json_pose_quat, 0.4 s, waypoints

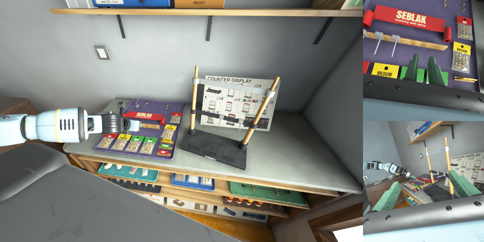R 362 -366 293, 40 90 18, 91 -40 -1, 101. L 494 425 109, 71 12 -69, 16 -99 -1, 20. Base. Head 21 42. Camera 111 30 585, 69 26 -67, 35 -94 0
{"right": {"position": [0.362, -0.366, 0.293], "rotation": [0.422, -0.536, -0.347, -0.644], "gripper": 0.101}, "left": {"position": [0.494, 0.425, 0.109], "rotation": [0.035, -0.917, -0.072, -0.390], "gripper": 0.020}, "base": [0.000, 0.000, 0.000], "head": [0.362, 0.734]}

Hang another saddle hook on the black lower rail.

{"left": {"position": [0.502, 0.519, 0.061], "rotation": [0.045, -0.914, -0.094, -0.392]}}
